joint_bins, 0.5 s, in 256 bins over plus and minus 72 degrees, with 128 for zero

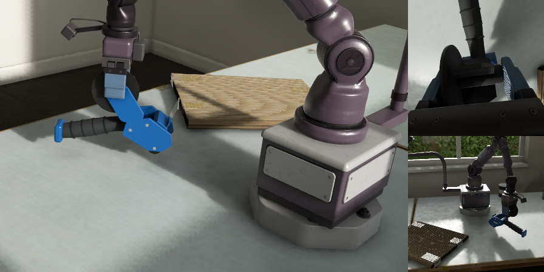R joints -43 39 -30 101 25 47 140, 397 143 905, 0 0 -100, 65 -76 0, 69. Camera -472 967 1346, 56 -72 -41, -76 -65 10

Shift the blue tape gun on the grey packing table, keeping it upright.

115 124 121 145 136 119 158 159
